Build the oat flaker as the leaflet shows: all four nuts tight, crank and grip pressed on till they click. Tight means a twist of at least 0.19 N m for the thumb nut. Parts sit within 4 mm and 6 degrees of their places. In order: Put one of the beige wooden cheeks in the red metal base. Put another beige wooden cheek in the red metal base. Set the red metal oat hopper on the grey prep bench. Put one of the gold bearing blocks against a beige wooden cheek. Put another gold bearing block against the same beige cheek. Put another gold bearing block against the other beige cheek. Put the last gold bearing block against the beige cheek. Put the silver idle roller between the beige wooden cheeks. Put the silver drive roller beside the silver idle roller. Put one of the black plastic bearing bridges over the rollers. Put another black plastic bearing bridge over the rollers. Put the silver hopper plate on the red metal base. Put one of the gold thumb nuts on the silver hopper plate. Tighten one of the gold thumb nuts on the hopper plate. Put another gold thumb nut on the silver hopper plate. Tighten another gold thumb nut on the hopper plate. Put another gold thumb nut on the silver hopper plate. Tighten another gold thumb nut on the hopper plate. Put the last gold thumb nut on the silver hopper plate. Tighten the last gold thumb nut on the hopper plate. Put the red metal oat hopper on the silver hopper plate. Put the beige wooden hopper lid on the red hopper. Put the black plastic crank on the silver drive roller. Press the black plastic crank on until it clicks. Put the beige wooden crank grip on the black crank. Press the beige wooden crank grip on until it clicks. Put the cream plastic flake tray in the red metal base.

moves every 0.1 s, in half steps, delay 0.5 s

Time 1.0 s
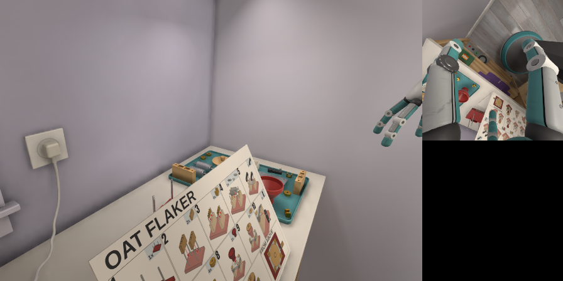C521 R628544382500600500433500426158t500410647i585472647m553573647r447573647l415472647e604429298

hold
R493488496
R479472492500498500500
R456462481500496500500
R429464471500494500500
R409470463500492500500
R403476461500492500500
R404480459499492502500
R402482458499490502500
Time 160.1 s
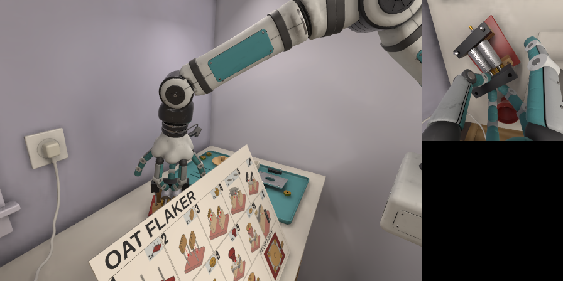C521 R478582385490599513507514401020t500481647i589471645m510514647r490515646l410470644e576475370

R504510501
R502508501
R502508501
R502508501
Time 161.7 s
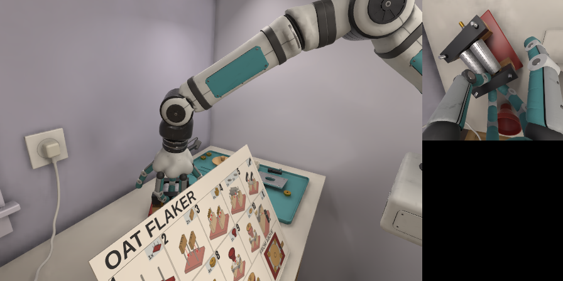C521 R478592385490599513507514401020t500481647i589471645m510514647r489514646l410470644e573479370

hold
Rt500507496m499493497r501495497
Rt500501500m500499500r500499500
Rt500499500m500501500r499500500
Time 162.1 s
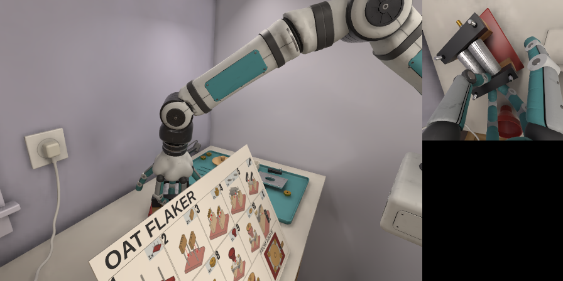C521 R478594385490599513507514401021t500481647i589471645m511515647r489515646l410470644e573480371

Rm501501500r499500500
Rt500499500r499500500
Rt500499500m501500500r499501500
Rt500495500m503503500r497503500
Rt500494499m504504499r496504499
Rt500494500r498503500
R502498499m501501500r499501500
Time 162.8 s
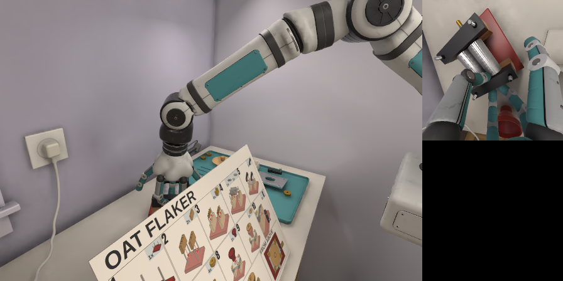C521 R478594385490599513507514401024t500480647i589471645m511516647r489516646l410470644e573480371

hold
Rr501499500
hold
hold
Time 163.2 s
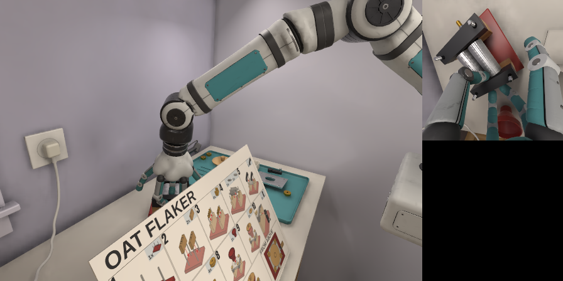C521 R478594385490599513507514401033t500475646i589471645m514519646r486519646l410470644e573480371

R504480499t500501500
R506462495
R506458493t500502500i509497495m501501500l491497496
R507470496i515495491r499501500l484495491
R504482499i516495490l485495490
Ri515495490l489497492
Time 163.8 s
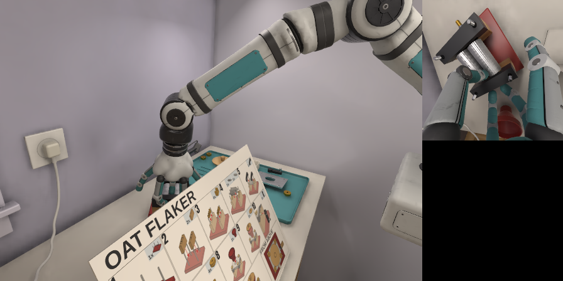C521 R478594385490599513507514401033t500473647i589471645m514519647r486519646l410470644e573479370

Rl491497493
Ri507498494l493498494
Rr500501501
Rt500491504m505507503r495508504l498499498
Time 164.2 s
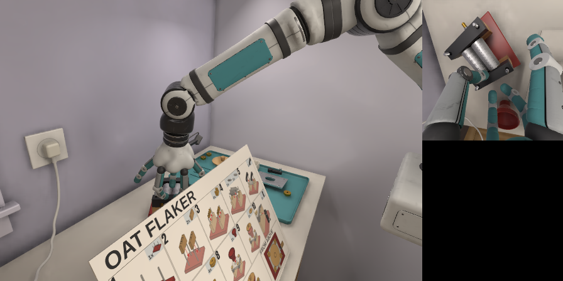C521 R479586384489599513507514401033t500475647i599468640m515520647r486519646l399467639e576476370

Rt500470507m518524506r482525507
Rt500450504m530542503r470541503l496499496
Rt500450497m532545497r468544497l498500498
Rt500463493m523532493r477532493l499500499
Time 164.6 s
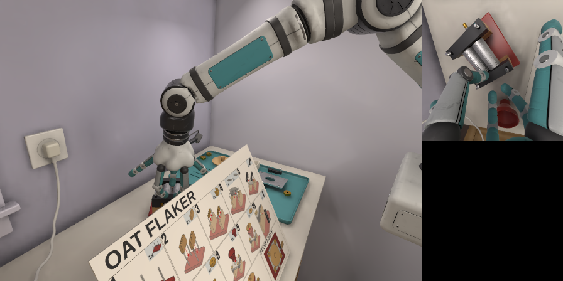C521 R479586384490599513507514401033t500475647i611464631m515520647r486520646l390464631e575476370

Rm512516494l498499498
Rl497499497
hold
Rl499500499
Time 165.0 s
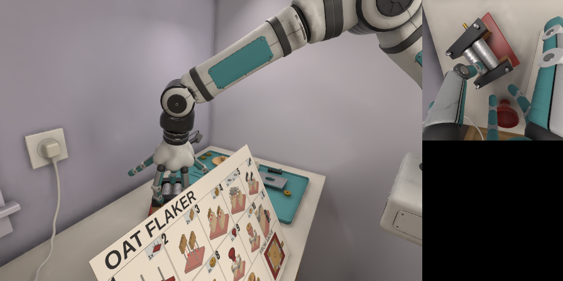C521 R479586384490599513507514401124t500429652i612464630m541556652r460556652l388464630e575476370

Rl499500499
R506490502500502500500t500506500m498497500r502497500
R511474505t500510500m496495500r504494500
R519468514498504501500t500512500m494492500r506492500
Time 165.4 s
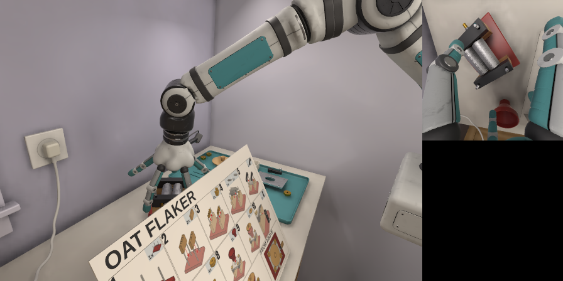C521 R479586384490599513507514401158t500411647i612464630m552572647r448572647l388463630e575476370

R531474524498504501500t500510500m494492500r506491500
R538484528498504499500t500507500m494491500r506491500
R540492528498506499500t500505500m494491500r506491500
R541496531498506501500t500504500m493491500r506491500
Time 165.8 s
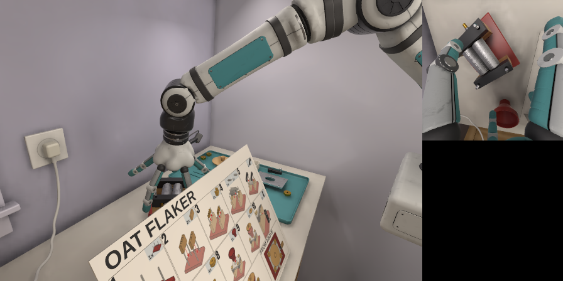C521 R479584384490599513507514401155t500416647i612464630m550569647r450570647l389464631e577475370

R541500531496506501500t500505500m493491500r507491500
R542500529496508501500t500506500m493491500r507491500
R542504529496508499500t500507500m493491500r507491500
R541504531496506499500t500508500m493491500r507490500
